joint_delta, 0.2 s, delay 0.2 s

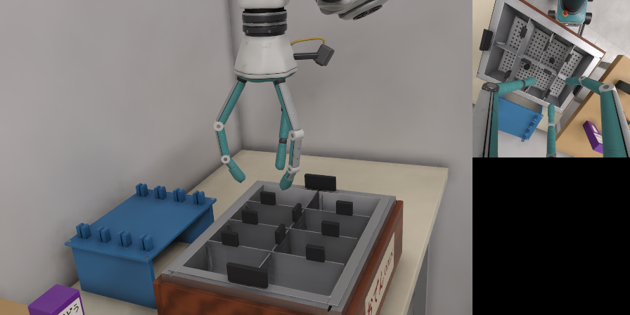R joints 53 46 -66 130 65 -101 12, 452 -146 1015, 5 1 -100, 46 89 3, 68, tips 0 -42 200, 34 20 200, -34 20 200. Torso joints 517. Base. Camera 456 583 1325, 5 -93 -36, -100 -2 -9

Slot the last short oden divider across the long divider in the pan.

R578520509481605479485553t500473500i525515500m475514500 B500500500
